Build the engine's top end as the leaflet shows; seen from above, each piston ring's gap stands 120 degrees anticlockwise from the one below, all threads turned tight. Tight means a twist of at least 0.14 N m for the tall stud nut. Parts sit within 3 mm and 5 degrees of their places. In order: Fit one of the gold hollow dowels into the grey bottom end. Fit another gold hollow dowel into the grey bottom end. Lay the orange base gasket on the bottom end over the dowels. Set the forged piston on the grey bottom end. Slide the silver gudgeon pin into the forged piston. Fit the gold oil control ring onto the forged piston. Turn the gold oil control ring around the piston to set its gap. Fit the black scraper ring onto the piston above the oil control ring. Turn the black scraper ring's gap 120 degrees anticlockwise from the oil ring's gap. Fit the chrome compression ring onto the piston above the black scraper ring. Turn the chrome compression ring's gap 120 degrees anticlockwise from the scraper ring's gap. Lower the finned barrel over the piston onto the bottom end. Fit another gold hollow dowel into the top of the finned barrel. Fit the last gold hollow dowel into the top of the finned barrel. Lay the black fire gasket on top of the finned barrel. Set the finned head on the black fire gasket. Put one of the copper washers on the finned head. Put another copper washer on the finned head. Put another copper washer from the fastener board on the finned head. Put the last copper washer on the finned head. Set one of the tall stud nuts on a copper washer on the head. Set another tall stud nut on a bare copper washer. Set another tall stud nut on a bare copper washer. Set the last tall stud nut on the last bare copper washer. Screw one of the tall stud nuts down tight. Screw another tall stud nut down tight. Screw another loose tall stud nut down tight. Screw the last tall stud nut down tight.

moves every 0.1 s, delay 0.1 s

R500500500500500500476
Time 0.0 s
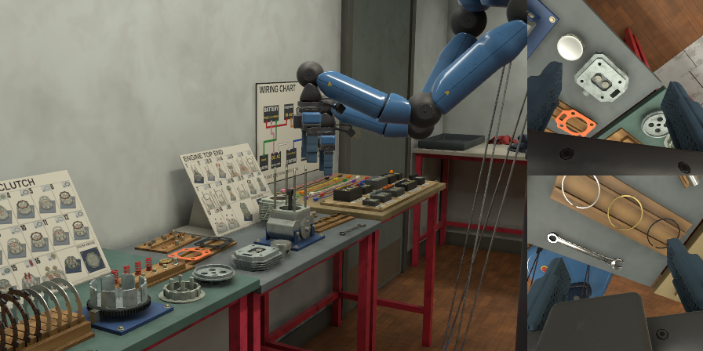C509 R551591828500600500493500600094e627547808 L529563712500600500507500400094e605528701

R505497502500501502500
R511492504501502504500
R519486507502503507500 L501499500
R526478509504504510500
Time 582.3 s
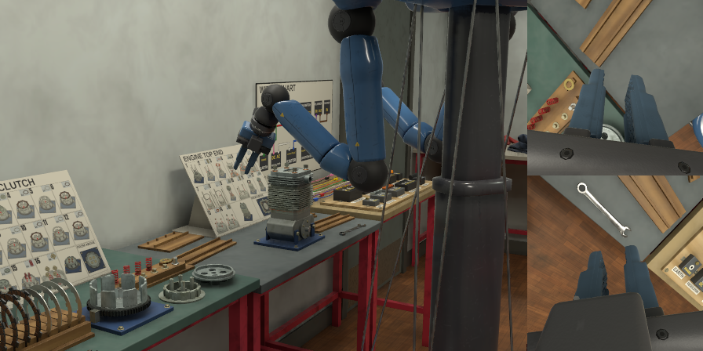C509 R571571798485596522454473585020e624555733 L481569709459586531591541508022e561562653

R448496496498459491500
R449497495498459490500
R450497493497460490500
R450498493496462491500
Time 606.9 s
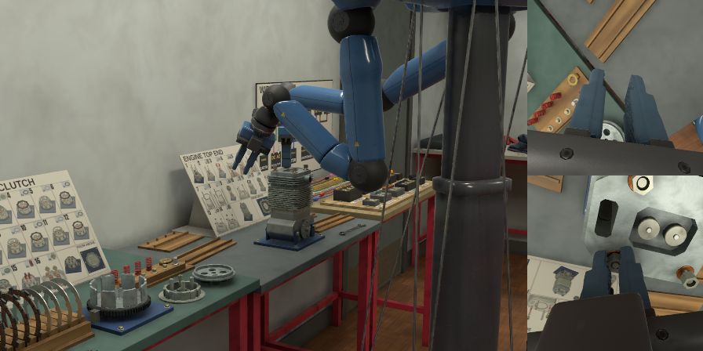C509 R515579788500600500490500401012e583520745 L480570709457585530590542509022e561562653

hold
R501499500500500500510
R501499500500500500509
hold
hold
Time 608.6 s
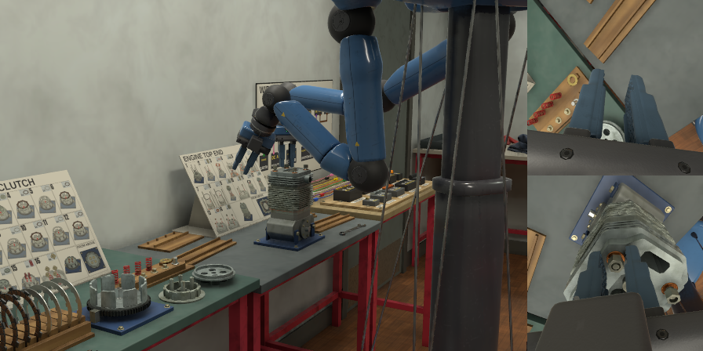C509 R515579788500600500595500532021e583520745 L480570709457585530590542509022e561562653

R501500500501443500500
R500499500501443500500
R500500499500443500500
R500500499500443500500
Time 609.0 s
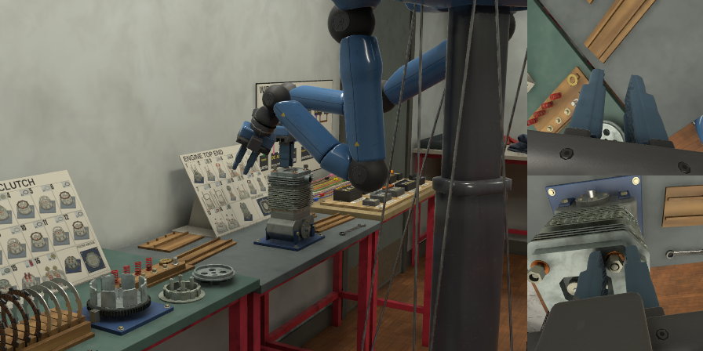C509 R515579788500600500546500589021e583520745 L480570709457585530590542509022e561562653

R501500500500443500500
R500500500500444500500
R500500500500444500500
R500499500500443500500
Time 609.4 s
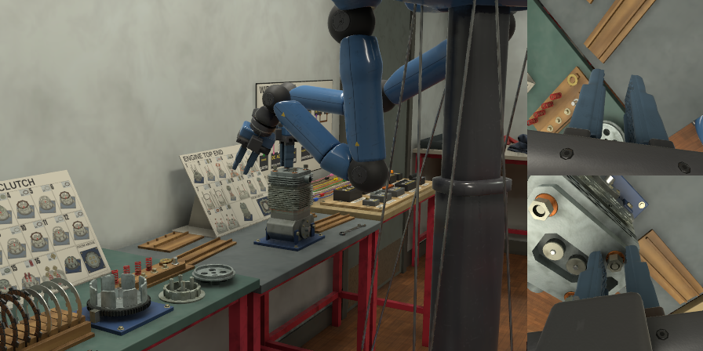C509 R515579788500600500452500588021e583520745 L480570709457585530590542509022e561562653

R500499500501443500500
R500499500501444500500
R500500500500443500500
R500500500500443500500
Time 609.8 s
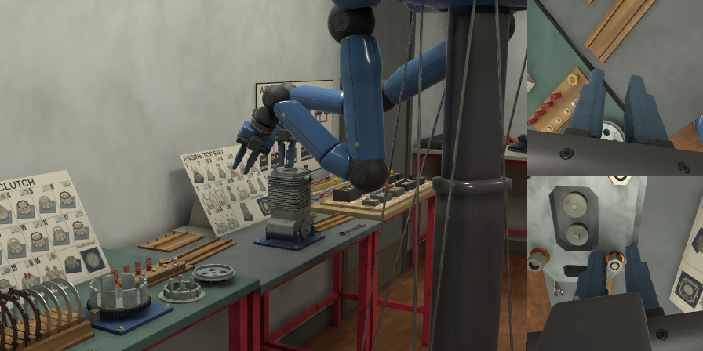C509 R515579788500600500405500530021e583520745 L480570709457585530590542509022e561562653

R500500500500456500479
R500500500500479500500
R500499500
hold
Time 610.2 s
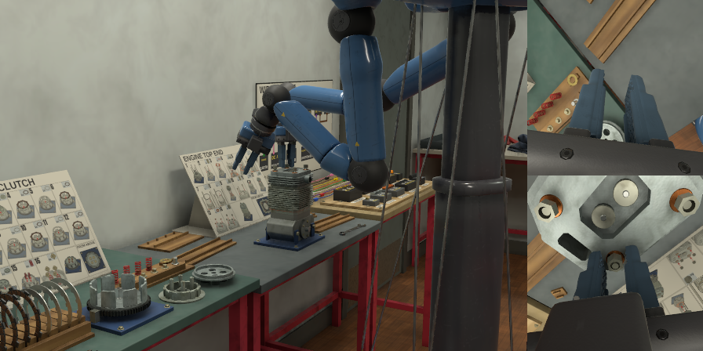C509 R515580788500600500409500459021e583520745 L480570709457585530590542509022e561562653

hold
hold
R500500499500513500500
R500500499500536500500
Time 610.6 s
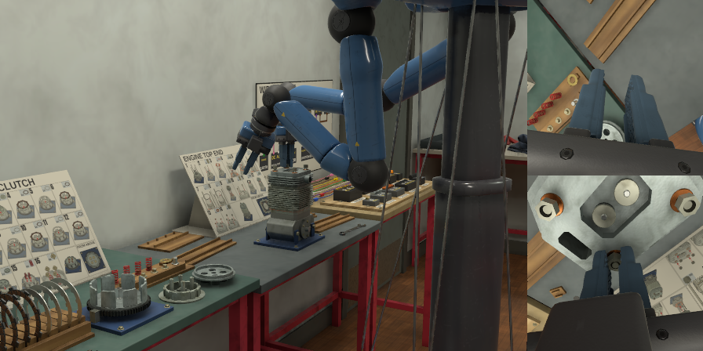C509 R515579788500600500409500459012e583520745 L480570709457585530590542509022e561562653

R500500499500552500500
R500500499500556500500
R500500499500557500500
R500500500500557500500
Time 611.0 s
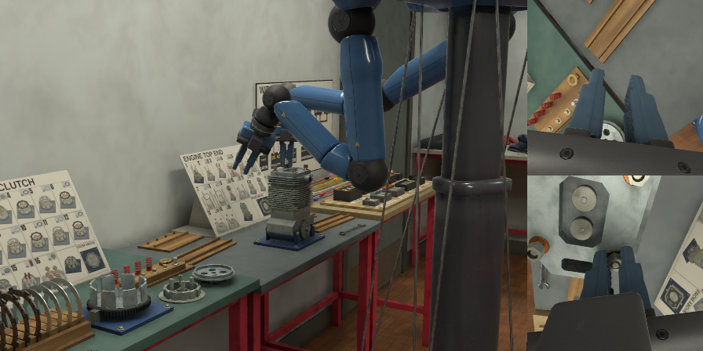C509 R516579788500600500404500527012e583520745 L481569709457585530590542509022e561562653

R500500500500557500500
R499500500500557500500
R499500500500544500500
R499500500500520500500
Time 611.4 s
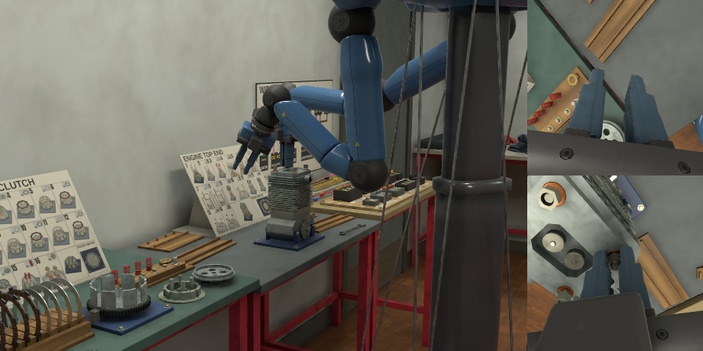C509 R516579788500600500459500591012e583520745 L481569709457585530590542509022e561562653

hold
hold
R499499500500524501500
R499499500500549501500
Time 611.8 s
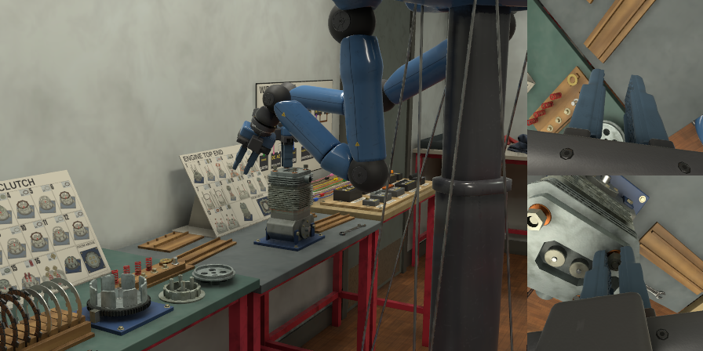C509 R516579788500600500476500597012e583520745 L481569709457585530590542509022e561562653

R499499500500556500500
R499499501500556500500
R499499501500557500500
R499499501500557500500
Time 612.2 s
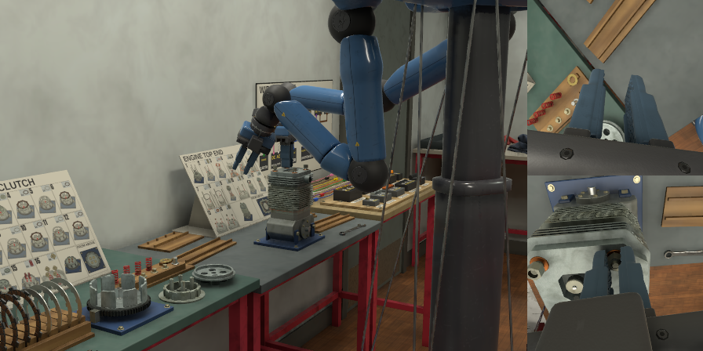C509 R516579788500600500553500585012e583520745 L481569709457585530590542509022e561562653

R499499501500557500500
R499499501501557500500
R499499502501557500500
R500499502500557500500
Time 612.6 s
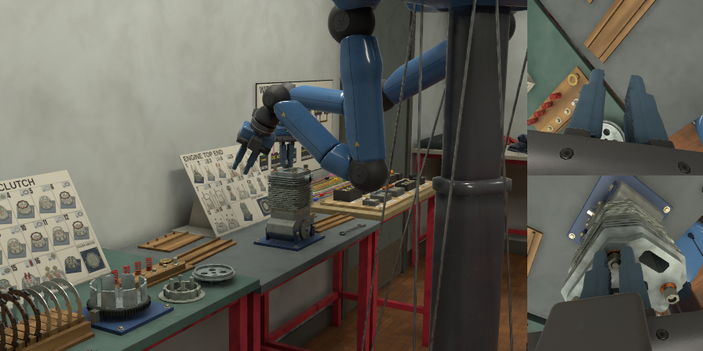C509 R516579787500600500599500514012e583520745 L480569709457585530590542509022e561562653

R500499502500557501500
R500499502501554500500
R500499501501540500500
R501499501501526500500
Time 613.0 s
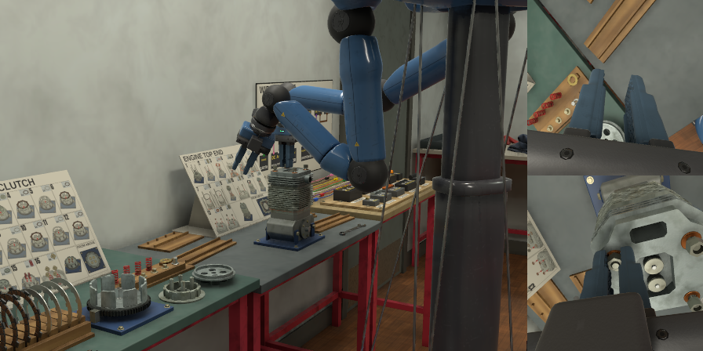C509 R515580787500600499575500434012e583520745 L480570709457585530590542509022e561562653

R501499501500520500500
R501499501500518500500
R501499501500514500500
R501499501500510500500
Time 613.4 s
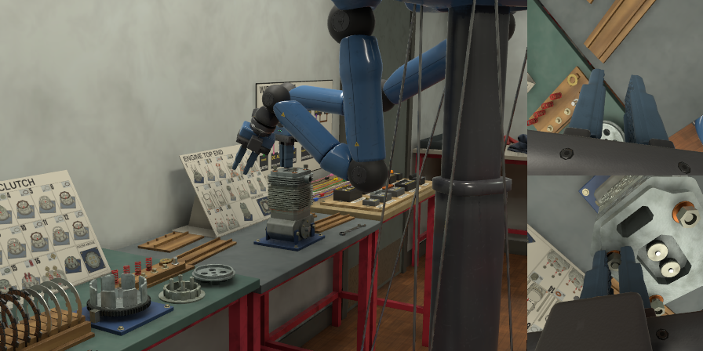C509 R515580788500600500548500413012e583520745 L480570709457585530590542509022e561562653

R501499501500508500500
R501499501500508500500
R501499501501508500500
R501499501501508500500
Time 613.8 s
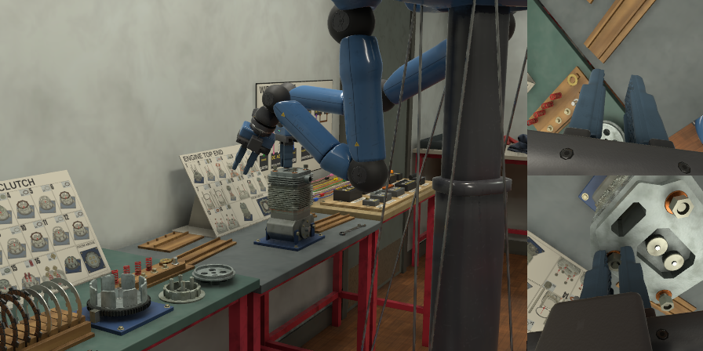C509 R515580788500600499536500407012e583520745 L480570709457585530590542509022e561562653

R501499501500508500500
R501499501500509500500
R501499501500509500500
R501499501500508500500
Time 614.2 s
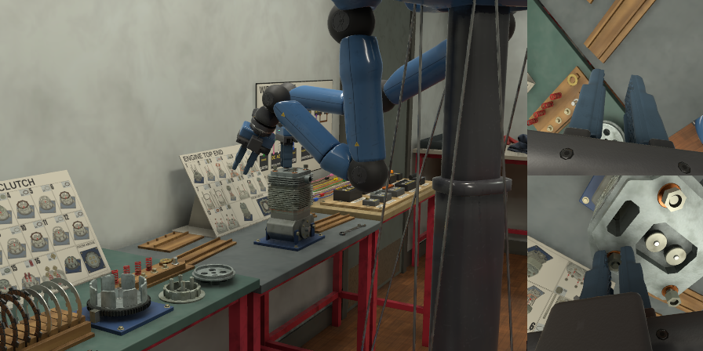C509 R515580788500600500524500403012e583520745 L480570709457585530590542509022e561562653

R501499501500508500500
R501499501500509500500
R500499501500509500500
R500499501500508499500
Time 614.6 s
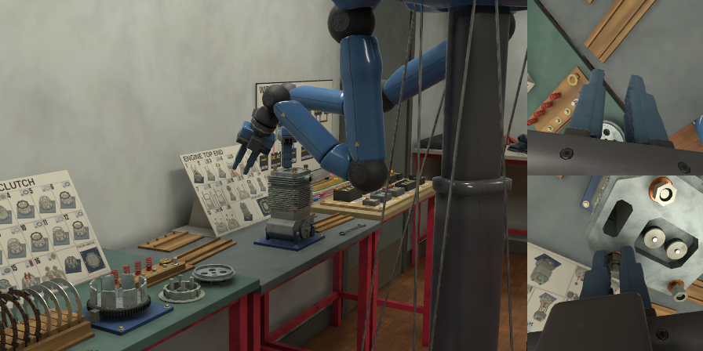C509 R515580788499600500512500401013e583520745 L480570709457585530590542509022e561562653

R500499501501508500500
R500499501501508500500
R500499501500509500500
R500499501500509500500
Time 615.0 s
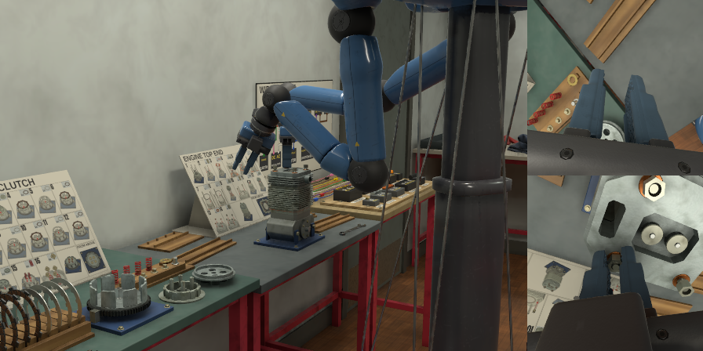C509 R516580788500600500500500400014e583520745 L480570709457585530590542509022e561562653

R500499501500508500500
R500499501500508500500
R500499501500508500500
R500499501501508500500
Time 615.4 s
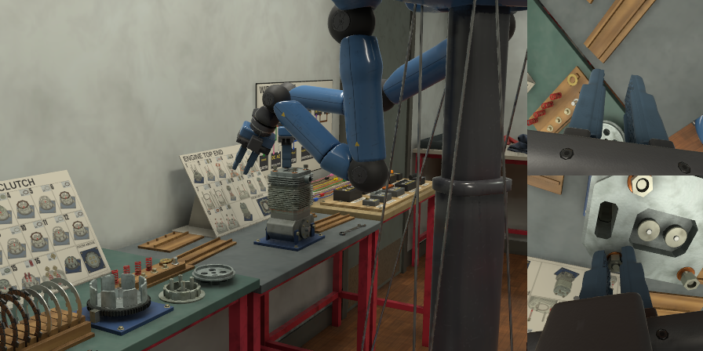C509 R516579788500600499489500401014e583520745 L480570709457585530590542509022e561562653

hold
hold
R500499501500500501510
R500499501500500501507
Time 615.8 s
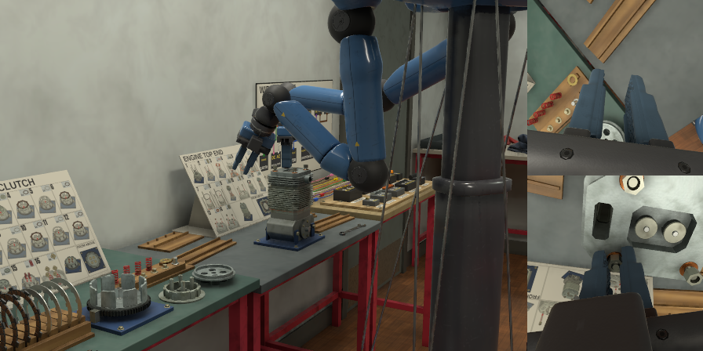C509 R516579788500600500480500402014e583520745 L480570709457585530590542509022e561562653

hold
hold
hold
hold
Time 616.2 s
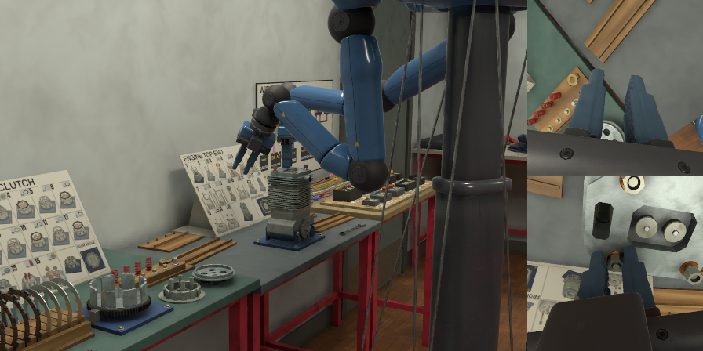C509 R516579788500600500480500402021e583520745 L480570709457585530590542509022e561562653

R500500499
hold
hold
hold
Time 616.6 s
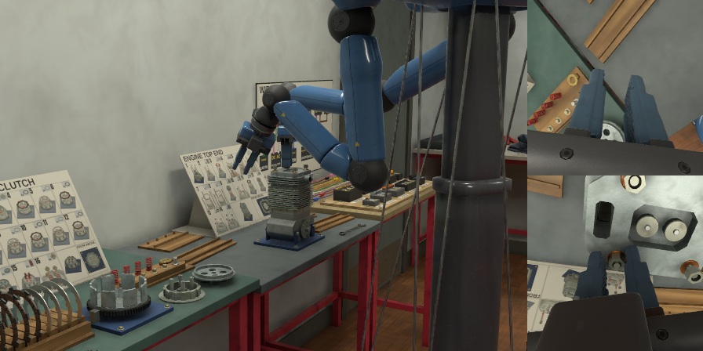C509 R515579788500600500480500402021e583520745 L480570709457585530590542509022e561562653

hold
R500491500
R500483500500497500500
R500485499500487500500
R501490498500475499500
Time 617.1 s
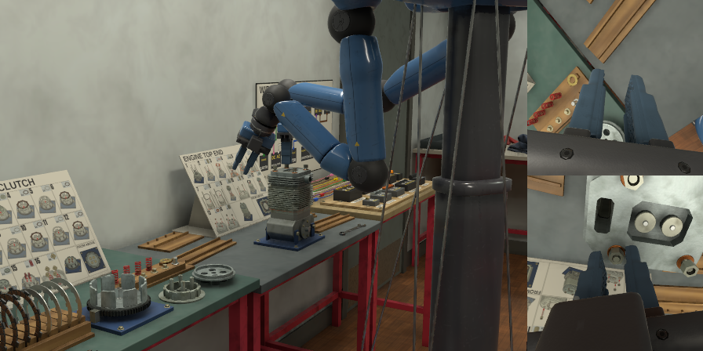C509 R515577788500600500481500402021e583520745 L480570709457585530590542509022e561562653

R501492497500464500500
R500492497500456500500
R501492495500451500500
R502491494500448500500
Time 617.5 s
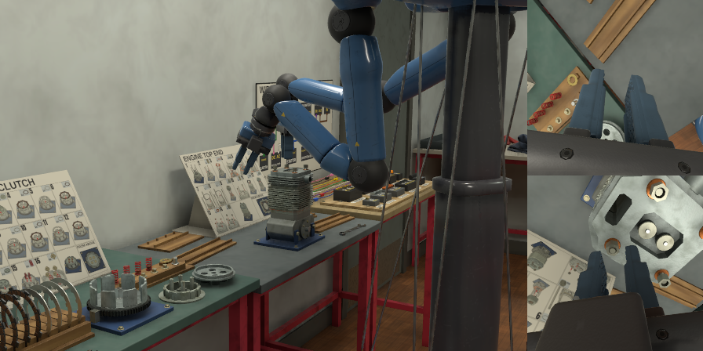C509 R516572787500600500525500403021e583521745 L480570709457585530590542509022e561562653

R502492493500447500500
R502493492500448500500
R502494490500448500500
R502495490500448500500
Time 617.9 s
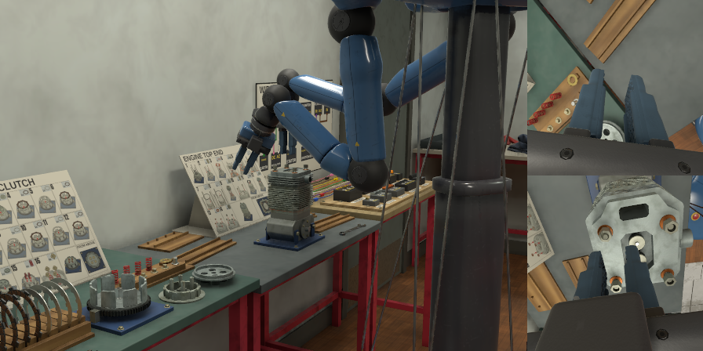C509 R516568784500600500586500450021e584523743 L480570709457585530590542509022e561562653

R502496490500447500500
R502497489500447499500
R502498488500448499500
R502498489500448500500
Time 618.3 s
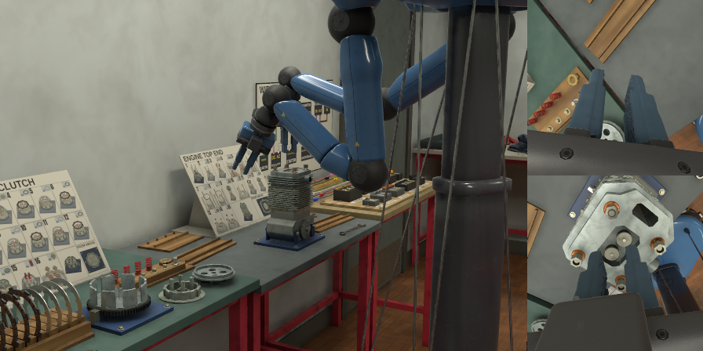C509 R517566779500600500593500537021e585526740 L480570709457585530590542509022e561562653

R503499489501448501500
R503500488501448501500
R502500488502448502500
R501501489503448502500
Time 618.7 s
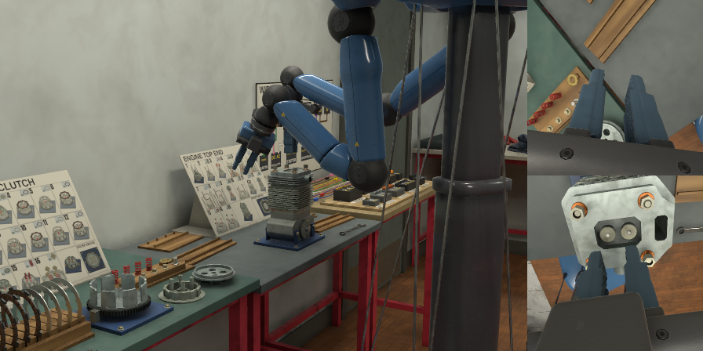C509 R518566775499600501547500588021e587530737 L480570709457585530590542509022e561562653

R502503490503447501500
R502503490503447501500
R501504490503448500500
R502505490504448499500
